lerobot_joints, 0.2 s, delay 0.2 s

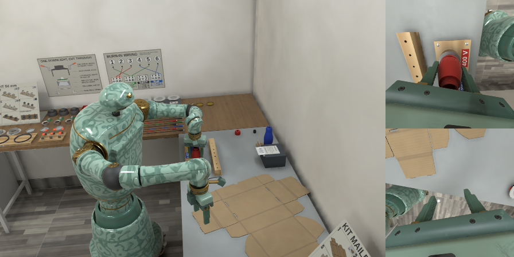R joints 124 37 -108 62 -109 112 -61, 640 -320 181, 1 0 -100, 73 -68 0, 66. L joints 84 42 -65 120 133 -136 -138, 450 172 82, 0 0 -100, -99 -11 0, 51. Torso joints 211. Base. Camera 941 -1133 1045, -31 81 -49, 94 32 -6
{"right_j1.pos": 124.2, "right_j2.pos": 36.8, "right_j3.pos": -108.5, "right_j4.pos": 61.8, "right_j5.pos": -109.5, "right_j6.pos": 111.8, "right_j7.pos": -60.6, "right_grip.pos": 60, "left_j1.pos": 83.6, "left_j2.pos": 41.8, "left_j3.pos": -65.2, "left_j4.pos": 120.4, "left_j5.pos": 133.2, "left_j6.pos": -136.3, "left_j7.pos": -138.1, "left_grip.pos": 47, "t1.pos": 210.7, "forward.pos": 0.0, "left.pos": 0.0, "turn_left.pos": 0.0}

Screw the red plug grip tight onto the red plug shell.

{"right_j1.pos": 124.2, "right_j2.pos": 36.7, "right_j3.pos": -108.5, "right_j4.pos": 61.8, "right_j5.pos": -109.5, "right_j6.pos": 111.8, "right_j7.pos": -60.7, "right_grip.pos": 60, "left_j1.pos": 83.7, "left_j2.pos": 41.6, "left_j3.pos": -65.2, "left_j4.pos": 120.5, "left_j5.pos": 133.3, "left_j6.pos": -136.3, "left_j7.pos": -138.3, "left_grip.pos": 60, "t1.pos": 210.7, "forward.pos": -0.2, "left.pos": 0.0, "turn_left.pos": 0.0}
